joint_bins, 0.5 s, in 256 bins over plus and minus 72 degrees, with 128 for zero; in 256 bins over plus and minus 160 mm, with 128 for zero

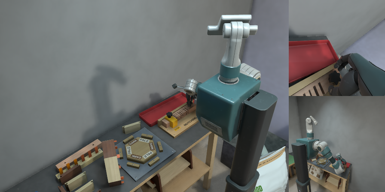R joints 9 37 -22 104 1 -93 83, 481 -318 89, 0 1 -100, 50 -87 0, 49, tips 15 15 124, 24 79 125, 6 79 125, -10 40 66, -21 39 60. Torso joints 812. Base. Camera -408 823 1186, 62 -52 -59, -67 -74 -5

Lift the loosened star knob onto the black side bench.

128 128 128 128 128 128 127 114 128 133 128 128 124 128 128 124 128 128 128 128 128 128 128 128 128 128 128
